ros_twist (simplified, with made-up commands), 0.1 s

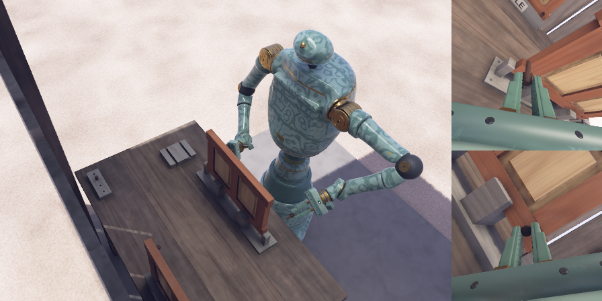R 405 -85 914, 88 44 16, 0 -34 94, 15. L 365 361 1010, 89 -23 -40, 4 -83 56, 15. Base. Camera 1148 884 2388, -40 -52 -75, -82 57 4

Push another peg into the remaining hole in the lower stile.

right_twist: {linear: {x: 0.000, y: 0.000, z: 0.000}, angular: {x: 0.00, y: 0.00, z: 0.00}}
right_gripper: {position: 0.000}
left_twist: {linear: {x: 0.097, y: -0.140, z: -0.178}, angular: {x: 0.21, y: -0.05, z: -0.09}}
left_gripper: {position: 0.000}
cmd_vel: {linear: {x: 0.000, y: 0.000}, angular: {z: 0.00}}
